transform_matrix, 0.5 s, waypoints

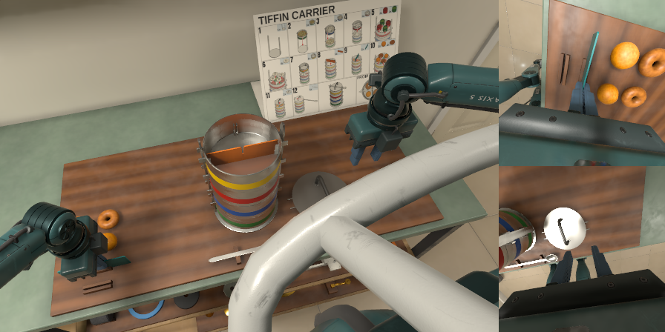R 415 -254 194, 1 0 -100, -11 -99 0, 36. L 448 337 50, 0 0 -100, 99 -12 0, 1. Base. Camera 129 99 748, 52 -18 -83, -35 -94 -2
right matrix: 0.994 -0.109 0.006 0.415 -0.109 -0.994 -0.001 -0.254 0.006 0.000 -1.000 0.194; gripper: 0.036
left matrix: 0.117 0.993 0.000 0.448 0.993 -0.117 0.001 0.337 0.001 0.000 -1.000 0.050; gripper: 0.001
base: 0.000 0.000 0.000

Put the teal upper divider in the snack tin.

left matrix: 0.152 0.988 0.000 0.448 0.988 -0.152 0.001 0.330 0.001 0.000 -1.000 0.086; gripper: 0.000
